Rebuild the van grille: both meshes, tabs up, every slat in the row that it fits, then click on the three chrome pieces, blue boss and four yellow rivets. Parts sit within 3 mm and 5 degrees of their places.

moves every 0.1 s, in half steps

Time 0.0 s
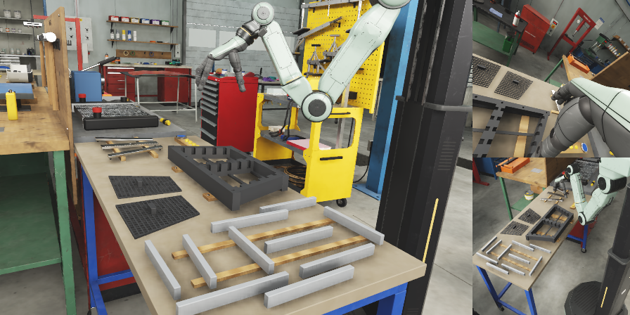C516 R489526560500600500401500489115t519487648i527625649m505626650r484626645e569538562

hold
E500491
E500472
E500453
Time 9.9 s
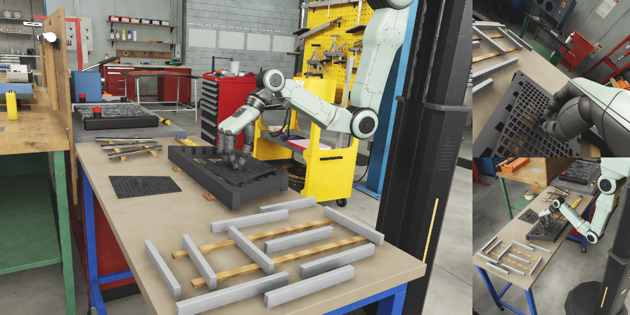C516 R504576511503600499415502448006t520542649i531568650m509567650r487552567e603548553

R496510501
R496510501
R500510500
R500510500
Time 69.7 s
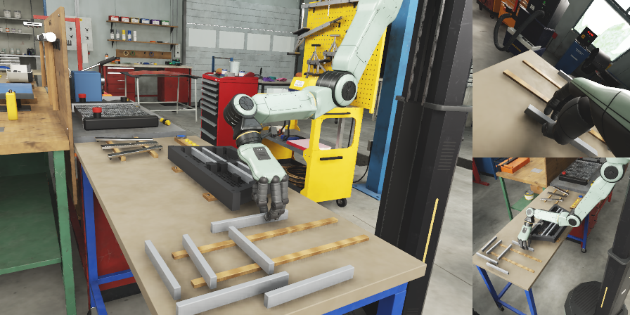C516 R525590459503600496547495412015t520539648i531573650m509572650r487548580e576520532

Ri500496500m500495500
Rt499503500i500495500m500495500
Rt499499500i500495500m499500500
Ri499495500
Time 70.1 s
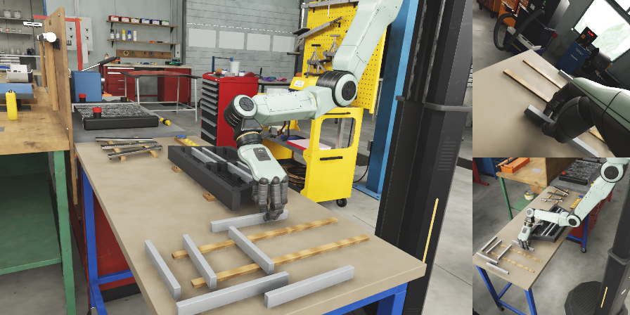C516 R525590459502600496547495412010t520539649i531568650m508568650r487548580e576520532

Rt500505499i499499500m500497499
R500494500t501514496i499497498m500493497r500500497
R500484500t502520494i498494497m500490496r500500496
R500466500t502519494i498492497
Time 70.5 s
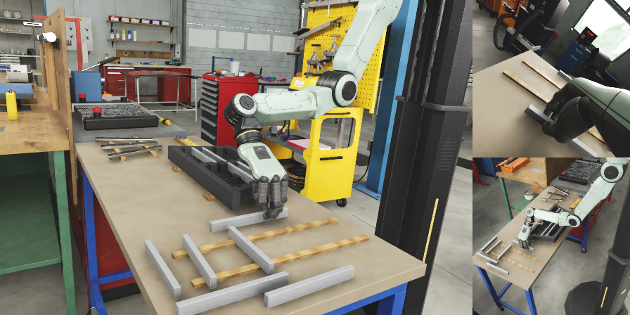C516 R525589459502600496546495412007t520541648i531568650m508567650r487548577e576521532

R499448502500502500500i498491497m499490496r500500496
R492430512500508500500
R484420526500514500500r500500497
R472430546500524500500r500501497
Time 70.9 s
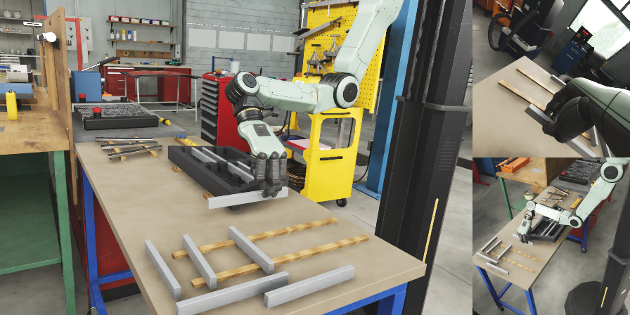C516 R523574462502600495541495409007t520541648i530567650m508567650r487548573e578522534

R463448560500532500500
R459470565500534500500r500501497
R459488565501536498500
R460496563501536498500r500501497
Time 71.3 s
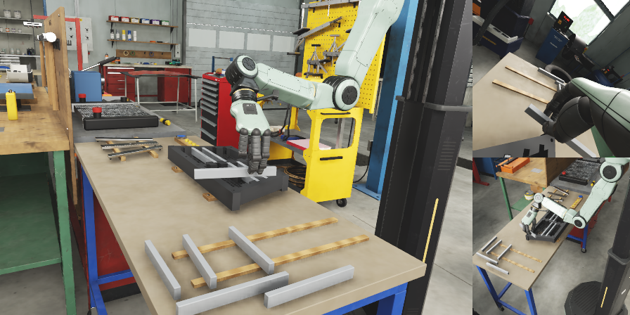C516 R514566476501600495516494401007t520541648i530567650m508567650r487550570e582525542

R460498563500536500500
R460498563499536502500
R459498565502534501500i499492497m499490495r500501499
R459498565502534501500
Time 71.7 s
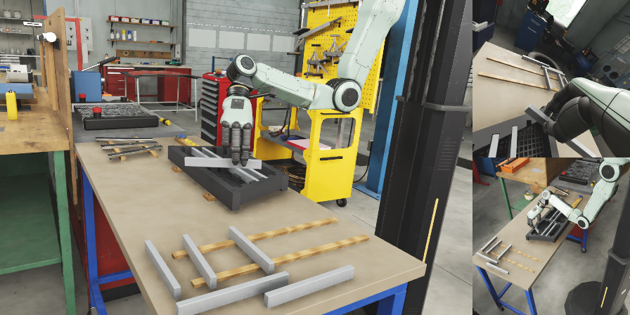C516 R505566490499600494489494401007t520541648i530567650m508567650r487551568e585526548

R460500563502536501500
R461500561500536500500
R460500563500536500500
R460502563501536502500
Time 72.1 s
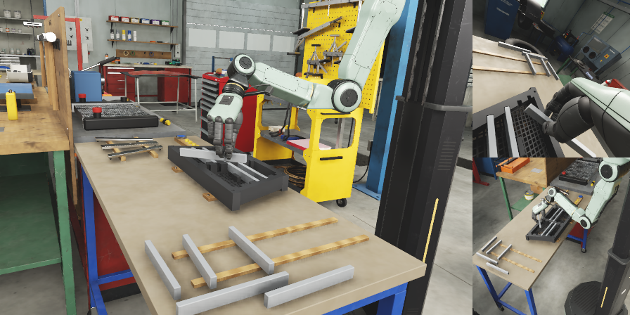C516 R496566504499600494462494408007t520541648i531567650m508567650r487551567e587527552

R460502563501534502500
R460502563502534501500
R460502563502536501500
R460504563502536501500
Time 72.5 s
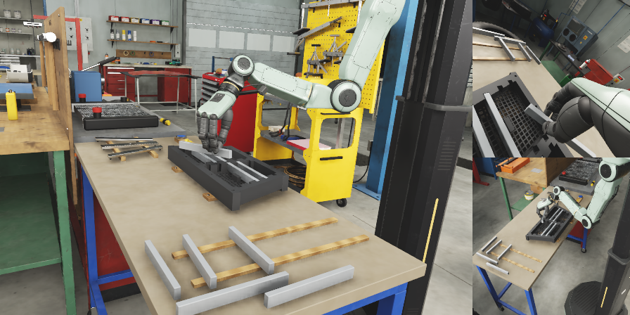C516 R487566519497600495438494422007t520541648i531567650m508567650r487551567e588528554

R460504563502536501500
R460504563502536501500
R461506561501534502500
R465514554501530502500
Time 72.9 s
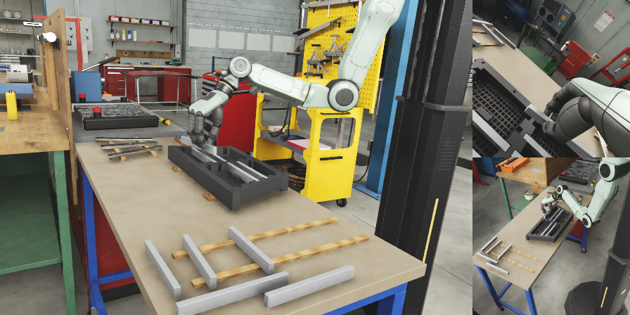C516 R478567533496600496419494441007t520541648i531567650m508567650r487551567e587527556

R472522544500524500500
R484528524500514500500
R495528509502506501500
R499516502
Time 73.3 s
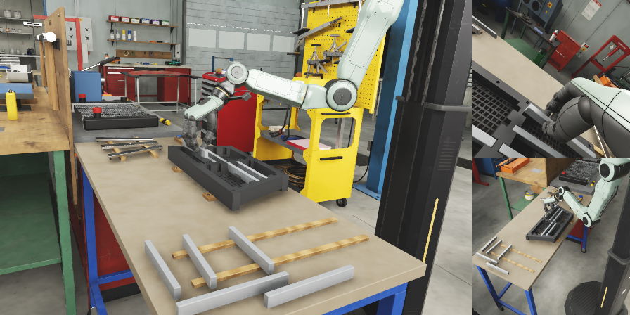C516 R474573540496600497413495452007t520541648i531567650m508567650r487551567e586527557

R501504498
hold
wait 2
R500500500
hold
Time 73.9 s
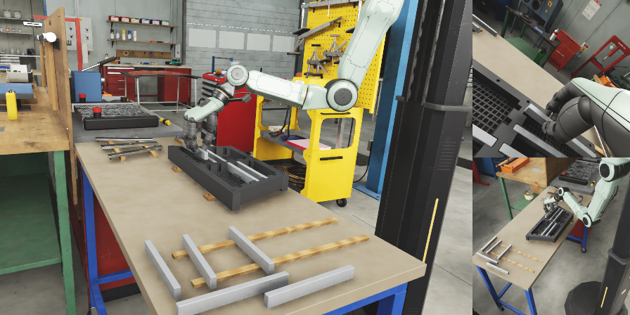C516 R474574539495600497413495452007t520541648i531567650m508567650r487551567e586527557

hold
R498498499500498500500
R496496499499494502500
R496500501498494501500
R498506501
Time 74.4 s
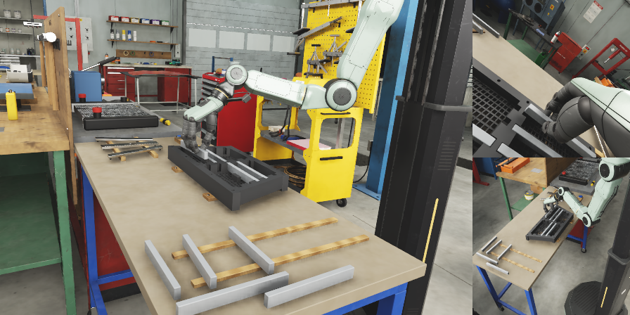C516 R474573539495600496414494449007t520541648i531567650m508567650r487551567e585527558

R500510500
R500508500
R499504502
R499504502502500501500
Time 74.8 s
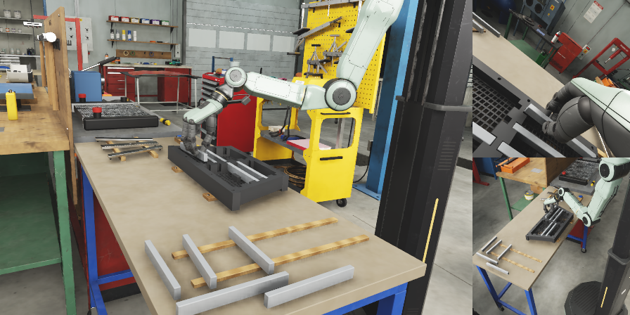C516 R473575540495600496414494449007t520541648i531567650m508567650r487551567e585527558

R500508500505500504500
R501512498505500504500
R501510498505500504500
R502508499
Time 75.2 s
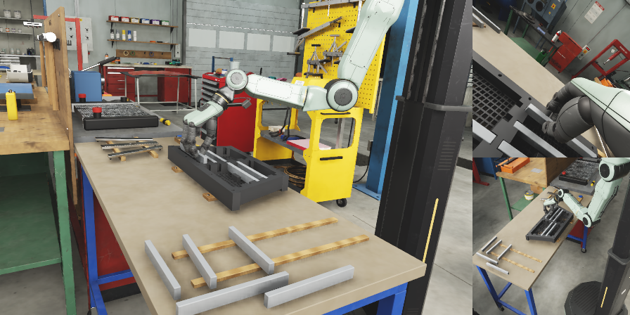C516 R473577539493600500414494449007t520541648i531567650m508567650r487551567e587527557

R502506499502500501500
hold
R500500500
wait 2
R500498500t501509498i499496499m499495498
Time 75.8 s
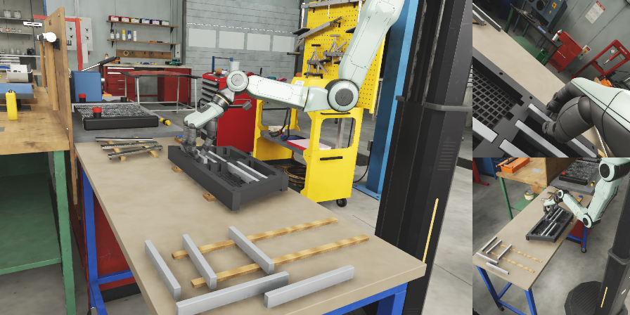C516 R474578539492600501414494449007t520541648i531567650m508567650r487551567e587528557

Rt500499500i500499500m500499500
Ri500501500m500501500
hold
Rt500500499i500501500m500501500
